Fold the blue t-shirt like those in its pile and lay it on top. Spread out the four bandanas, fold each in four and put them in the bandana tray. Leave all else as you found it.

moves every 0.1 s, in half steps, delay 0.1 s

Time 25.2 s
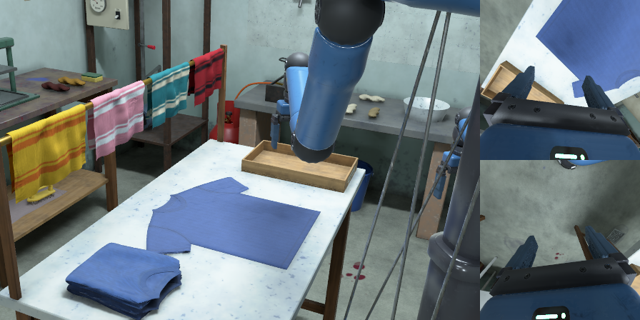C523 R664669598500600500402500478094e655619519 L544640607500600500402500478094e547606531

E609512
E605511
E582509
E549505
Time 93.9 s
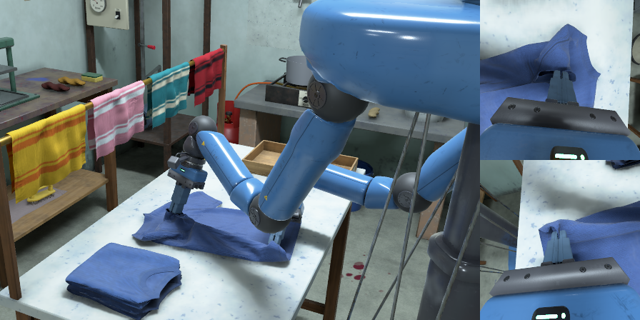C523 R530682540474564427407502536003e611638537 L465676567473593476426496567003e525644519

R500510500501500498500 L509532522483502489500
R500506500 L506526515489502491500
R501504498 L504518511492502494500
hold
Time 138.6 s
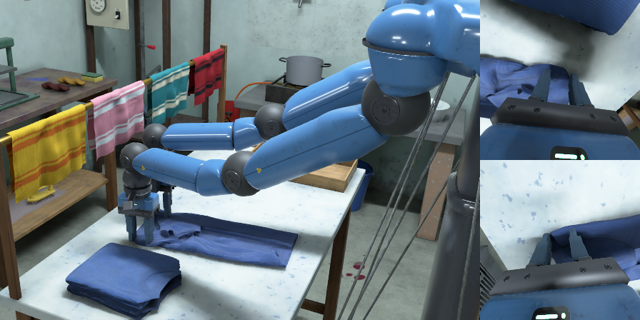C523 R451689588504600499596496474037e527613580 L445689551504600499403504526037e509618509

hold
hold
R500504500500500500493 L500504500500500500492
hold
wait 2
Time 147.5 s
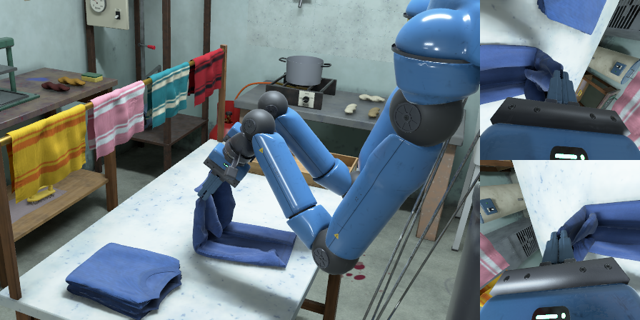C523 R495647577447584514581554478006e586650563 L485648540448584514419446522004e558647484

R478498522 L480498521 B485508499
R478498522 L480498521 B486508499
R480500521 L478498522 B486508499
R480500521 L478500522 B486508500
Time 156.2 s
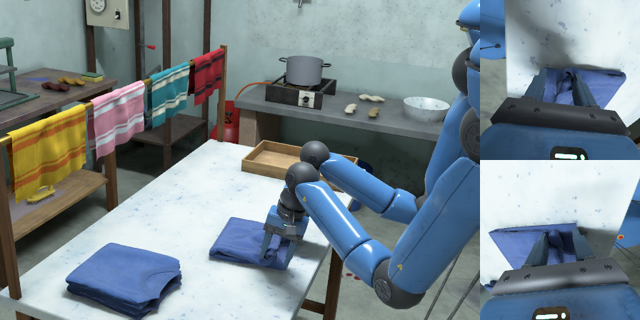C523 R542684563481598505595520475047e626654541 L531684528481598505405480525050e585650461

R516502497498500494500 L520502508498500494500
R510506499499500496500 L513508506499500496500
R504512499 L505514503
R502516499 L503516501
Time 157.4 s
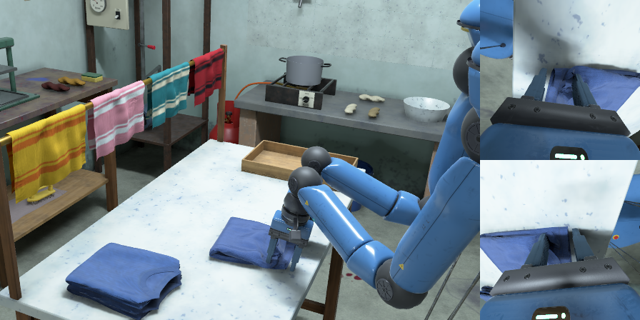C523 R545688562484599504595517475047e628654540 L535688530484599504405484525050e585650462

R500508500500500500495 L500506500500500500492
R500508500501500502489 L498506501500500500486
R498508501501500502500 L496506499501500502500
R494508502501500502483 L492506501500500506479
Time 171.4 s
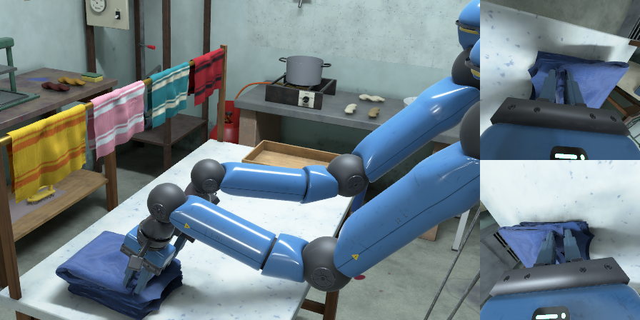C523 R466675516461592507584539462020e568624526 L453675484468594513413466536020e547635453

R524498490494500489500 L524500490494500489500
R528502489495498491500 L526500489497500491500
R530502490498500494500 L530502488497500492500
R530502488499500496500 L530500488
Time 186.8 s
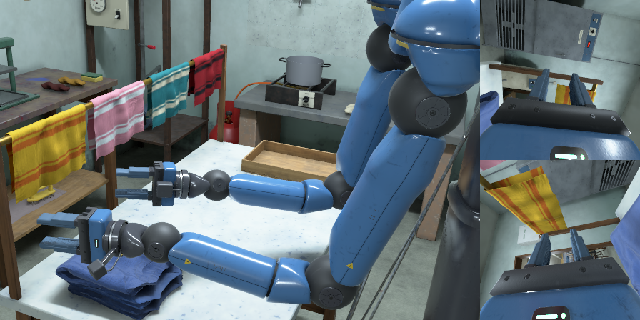C523 R436634525403490479492599491040e572646551 L413635471401500513500400502041e550643451

R491494511500512514500 L495496521504506514500
R492496513502512514500 L493496521504506514500
R492496513502514512500 L493496521504506512500
R492496513502516512500 L495498523502506512500
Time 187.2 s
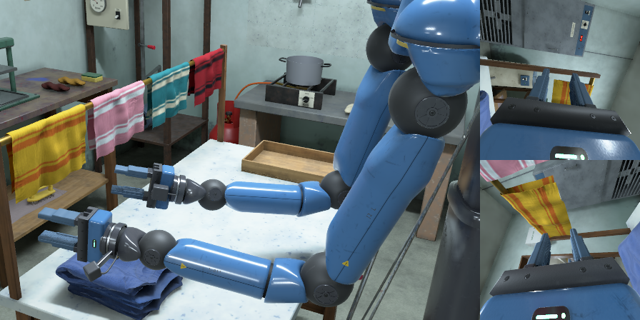C523 R434633528403479488480598493040e570645550 L411634476402489517511401499041e548643452

R492496513502516512500 L495498523502506514500
R492496513502516512500 L495498521504506512500
R492496513501516510500 L495496521504508512500
R492496513501518510500 L495498523504508512500
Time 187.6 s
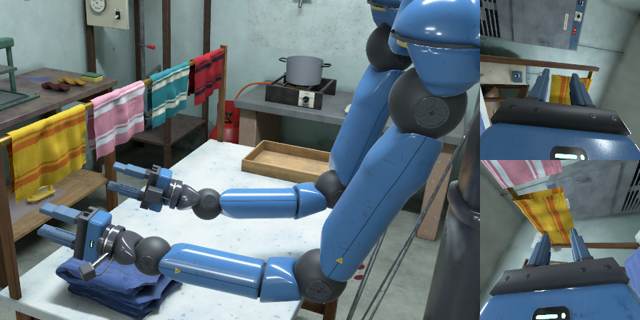C523 R432633531404470499471596498040e566644549 L410634480404480521520402496041e545642453

R492496513501520510500 L495498523504508512500
R492498513501518508500 L495498523504508512500
R492496513501520506500 L495500521504508512500
R492496513501522506500 L495498521503508510500
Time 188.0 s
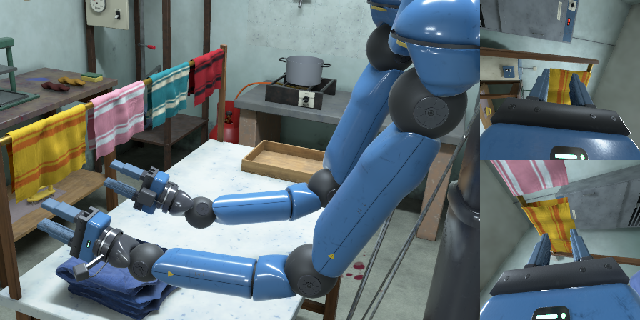C523 R430632534408464515464593504040e560642546 L408634486409469527530405491041e539639455

R490498513503522506500 L495498523503510510500
R489498511502520504500 L495498523503510510500
R491498511500520502500 L496498519503510508500
R493498511502518502500 L498498516503508508500
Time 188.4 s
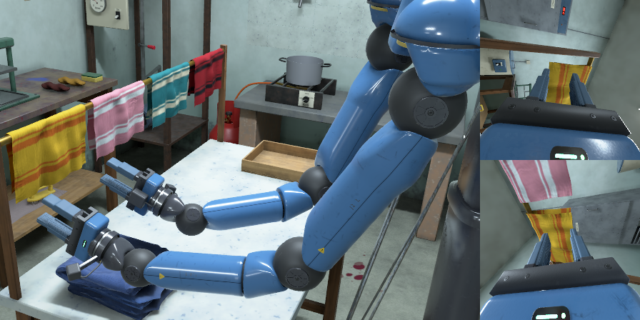C523 R427631537413460529462592511040e554639543 L407633491413462532535407486041e534637456

R495500509502514502500 L498500512501506506500
R497500504500510500500 L497500510501504504500
hold
hold
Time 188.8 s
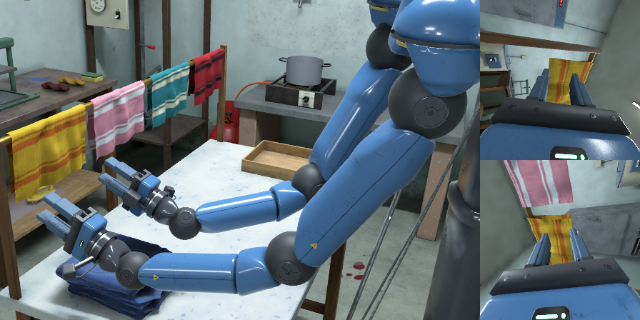C523 R427632538415460535463592515040e551638542 L406633493416459535538409485041e531635456

hold
hold
R496498502500496502500 L496498502500502500500
R491498505500492502500 L490498503500504500500
R487498508500490502500 L484498504500504502500
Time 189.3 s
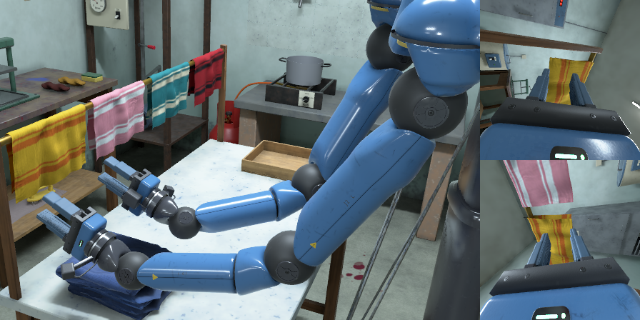C523 R426631538415459533462591514040e551638542 L406633493416459535538409484041e531635457

R483498508503486504500 L481498507503506504500
R477498511502484504500 L477496509502506502500
R475498511500486502500 L475494509500506502500
R475496511500488502500 L475494511500504502500
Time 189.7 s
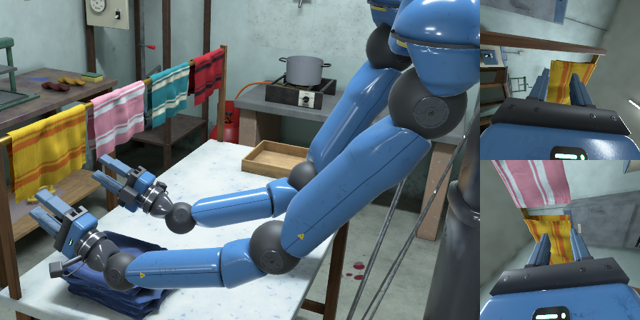C523 R421631541413457524458590511040e549637544 L401633495418457538539410481041e524631457

R473496512 L473496512
R471496508500496500500 L472496514500502500500
R471496508 L472494514
R480492505 L481492509
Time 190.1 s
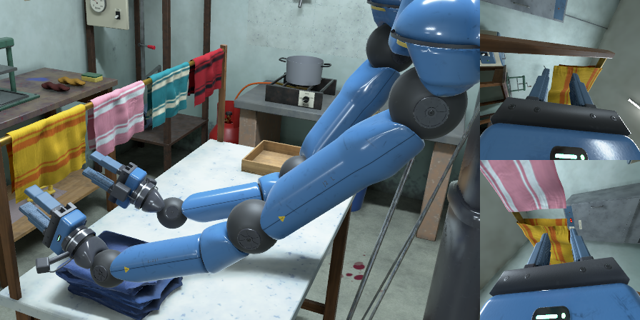C523 R414630543412456519457590509040e542633545 L394632498420456540539410480041e510618461

R490488501 L491490505
R498488500 L498488502
R502486500 L500484500
R502490500
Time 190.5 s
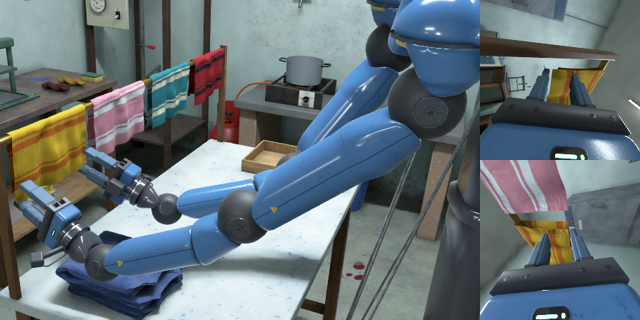C523 R413628543412456519457590509040e541633545 L393630499419456540539410480041e509617461

hold
hold
hold
hold
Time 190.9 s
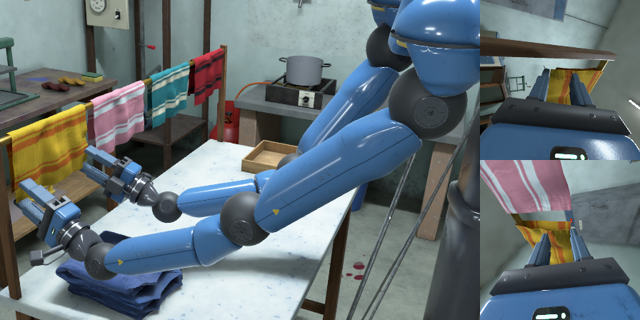C523 R413627543412456519457590509040e541633545 L393629499419456540539410480041e510618461

L502498500
hold
hold
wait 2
R498500500500500500496 L496498502500500498495
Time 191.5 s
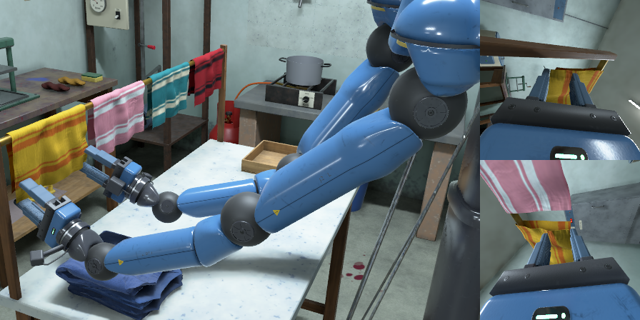C523 R413627543412456519457590509040e541633545 L393629499419456540539410480041e510618461

R496500501500500500486 L492498503498500496485
R496498501 L492498503498500496500
R496498501500500500476 L496498503497500494478
L498500502497500494500
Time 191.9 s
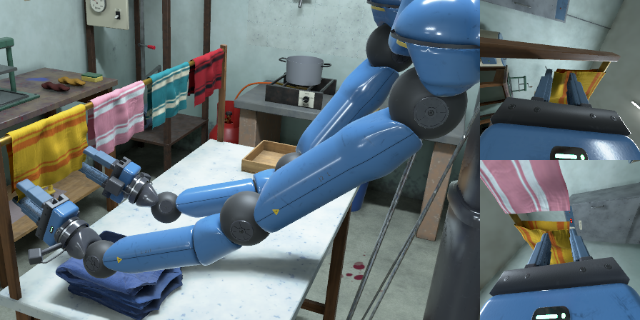C523 R412627543412456519457590509032e540632545 L392629499419458540537409481026e510618461

R500500500500500500491 L502502500497500496492
R502502500 L502502500498500496500
R500504500500500500495 L500506500500500498495
R500506500 L498506500500500500495
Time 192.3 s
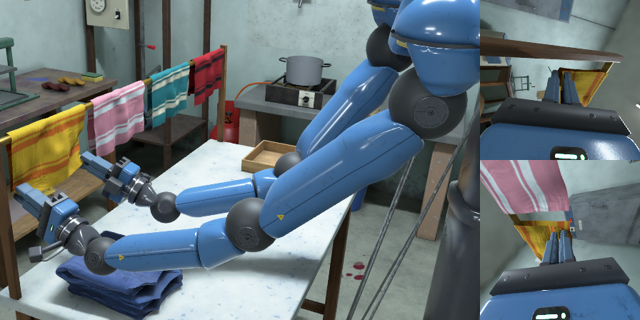C523 R412628543412456519457590509006e540632545 L392629499417462541534407483010e513621460

R498506500 L498506500
R498504500 L500506500
R500502500
L502500500
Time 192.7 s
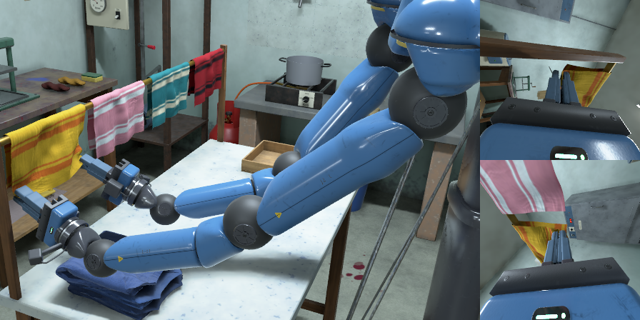C523 R412629543412456519457590509002e539631545 L391631499417462541534407483008e511620460

hold
hold
hold
R504498499500498500500 L504498499500498500500
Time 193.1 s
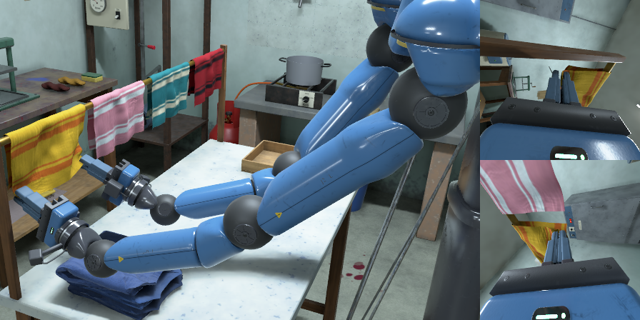C523 R412629543412456519457590509002e539631545 L392631499417462541534407483008e512620460

R510494497502494500500 L510492497500496500500
R515488494504490499500 L515486494500494500500
R519482493506486497500 L521480491500492500500
R523480493507484495500 L525478491500490500500
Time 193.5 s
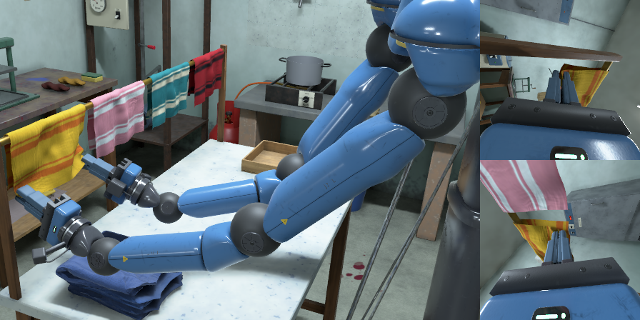C523 R413628543411457515457590509002e542634546 L393629499416463539534407484008e516624460

R525478491507484495500 L529478490500490498500
R527478490507486493500 L529478490499492496500
R527480490509488493500 L529476488499492494500
R529482488509490491500 L529476488499492492500
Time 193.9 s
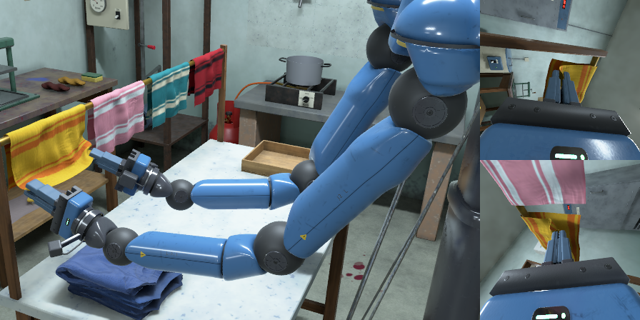C523 R419623540408461501462592509002e554640550 L400624496412465533533406488008e530634458

R529480488509492489500 L531478488501492492500
R529480490511492489500 L531478488501492492500
R529482490509494489500 L531480490499494490500
R529482490509496489500 L531480488499496490500
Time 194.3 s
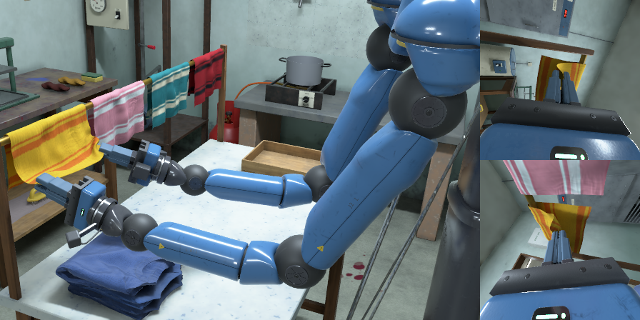C523 R426619538405470492469594514002e562643551 L407619494408472527527404490008e539639457

R529482488508496487500 L530480486501496490500
R529482488508498487500 L530482486500496488500
R529482488506500487500 L531482488498496488500
R531484488506502485500 L531482488498498488500
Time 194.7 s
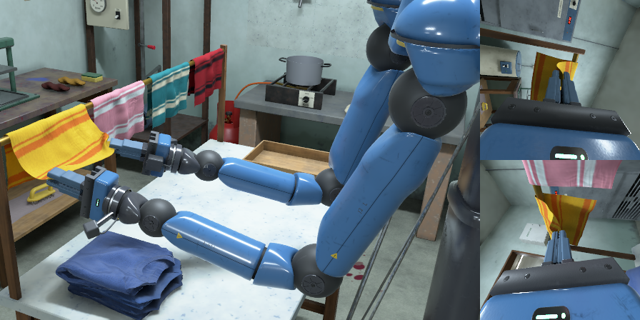C523 R432615536403478489476595519002e566644551 L413616491405479525519402491008e544641456

R529486490504504487500 L529486488500498488500
R517492494503502494500 L517490494499498492500
R506498497502500498500
hold
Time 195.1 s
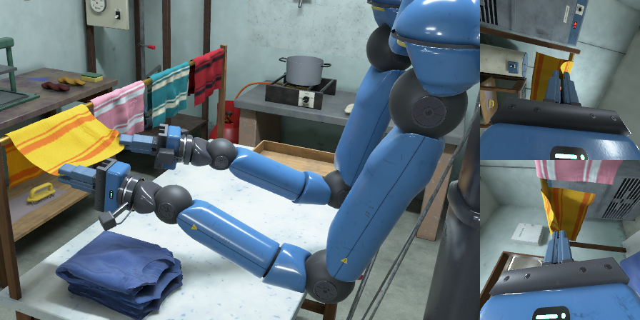C523 R437613534401487490485596523002e570645551 L419613489404487523511401492008e549643455

L498500500
hold
hold
hold
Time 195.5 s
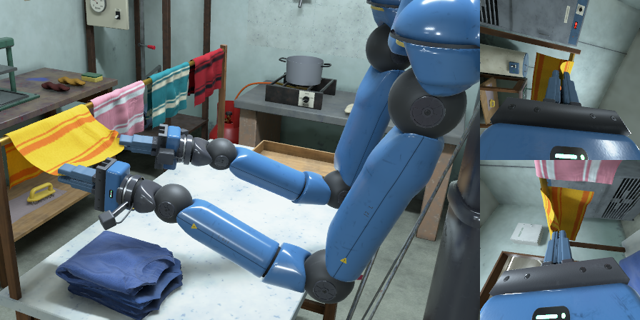C523 R437613534401487490485596522002e570645551 L418613489404487523511401492008e549643455

R500498500
R500498500500502498500
R504498498496504499500 L504498498500502498500
R509496495494506499500 L509494495499504496500
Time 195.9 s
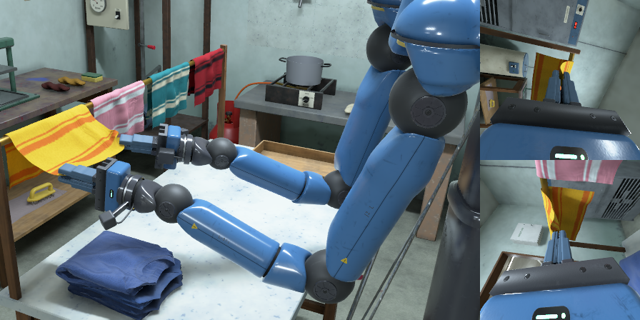C523 R437613534401488490486596523002e570645551 L418613489404487523511401492008e549643455

R517492494491512495500 L517490492497506494500
R523490493487516494500 L523488491495508493500
R529488492485520494500 L529488492493508491500
R533486492485520492500 L533488492493508489500
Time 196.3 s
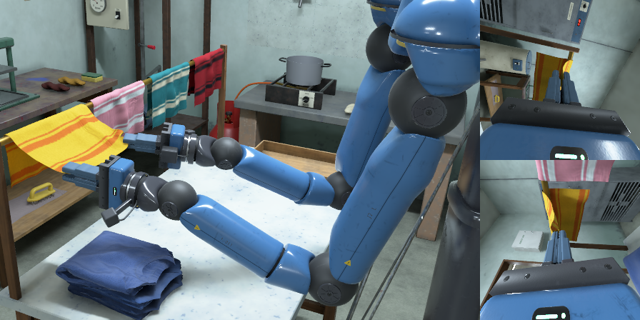C523 R441611533400490499490598516002e572646550 L422611487404492528507400494008e551644453

R537486491485520490500 L537486489492508487500
R539486491487520490500 L539486489492508487500
R541486491489520489500 L541488489492506487500
R541486491490518487500 L543486488492506485500
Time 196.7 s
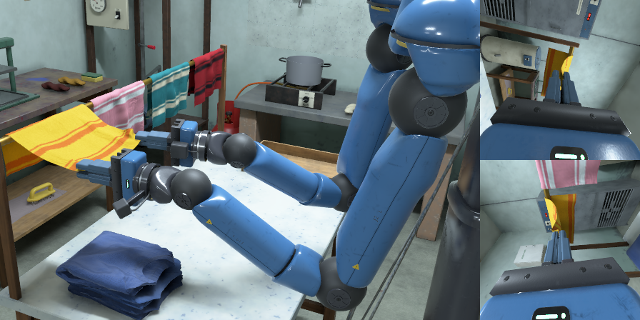C523 R450608531402499517500600505002e573646547 L431608485406504534496400500008e555645451

R543486490490516487500 L543486488494506485500
R545486490490516487500 L545488490494506485500
R547488492492514487500 L547488490492504485500
R551488491492512485500 L551486491492502483500
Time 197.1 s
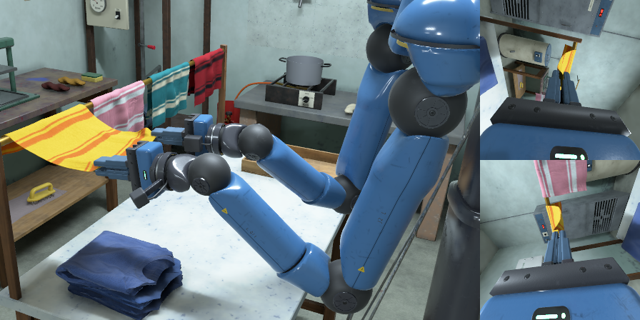C523 R459605529404509528508600498002e573645544 L440605483409515537486401506008e556645450

R556488493491510481500 L556488493493502481500
R558488496493508479500 L556488497493502481500
R554490497493506479500 L554488497491500481500
R548490496494504483500 L548490498492498483500
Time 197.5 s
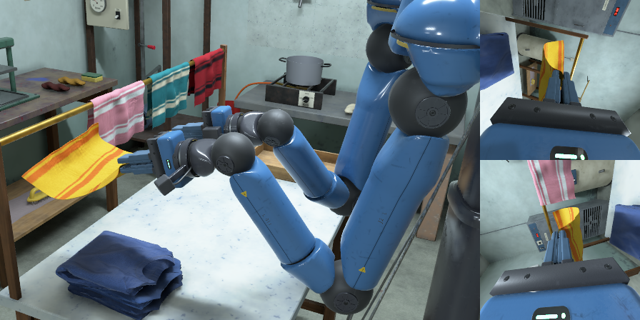C523 R471603527409523535521597491002e571645541 L452603481412530537472405512008e556645450

R536494497496502486500 L536494499494498487500
R524496499499502490500 L524496501497498490500
R510496501499500494500
R502498500 L502498500
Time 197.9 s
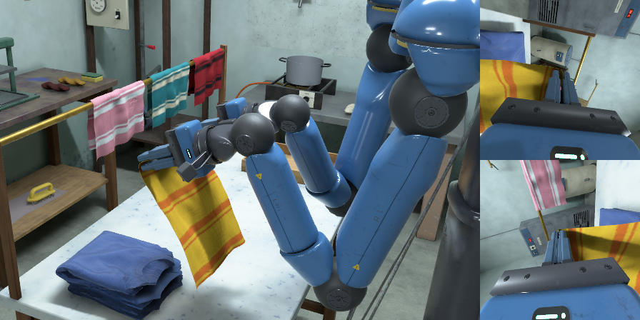C523 R480601527413534536531594487002e570644538 L461601481415540535463409515008e553645452

hold
hold
hold
hold
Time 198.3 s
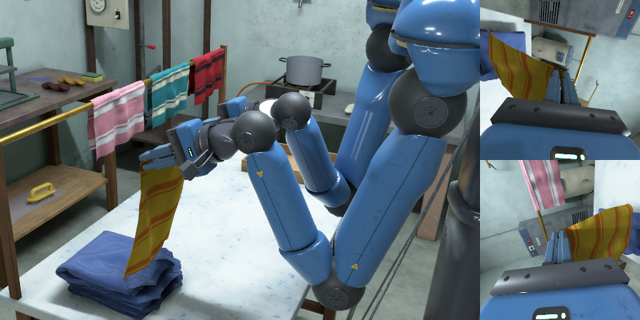C523 R480601527413534536532594487002e570644538 L461601481415541534462409515008e553644452

hold
hold
hold
hold
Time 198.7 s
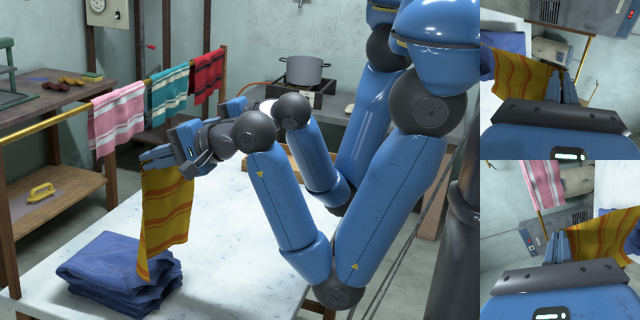C523 R480601527413534536532594487002e570644538 L461601481415541534462409515008e553644452

hold
hold
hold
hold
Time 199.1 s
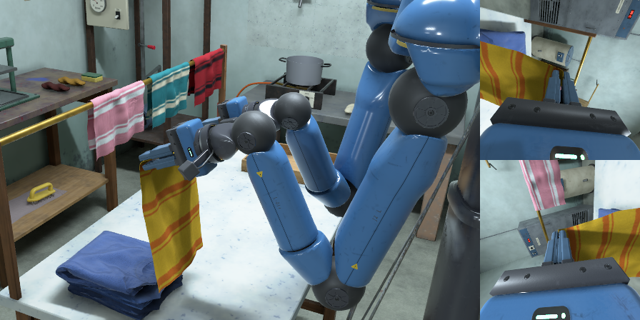C523 R480601527413534535532594487002e570644538 L461601481415541534462409515008e553644452

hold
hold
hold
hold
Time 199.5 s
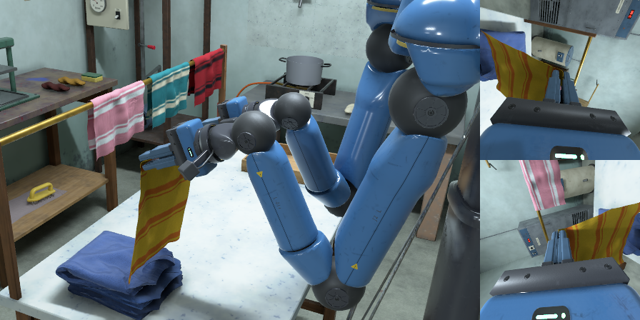C523 R480601527413534535532594487002e570644538 L461601481415541534462409515008e553644452

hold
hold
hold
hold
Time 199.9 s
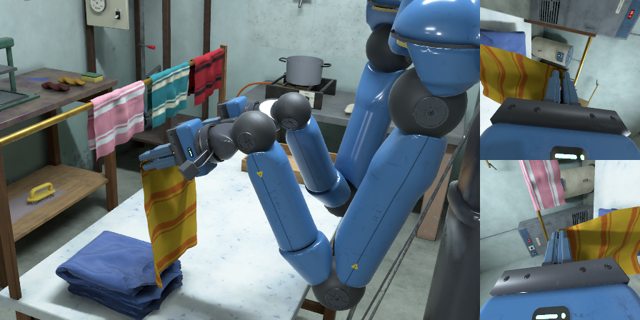C523 R480601527413534535532594487002e570644538 L461601481415541534462409515008e553644452

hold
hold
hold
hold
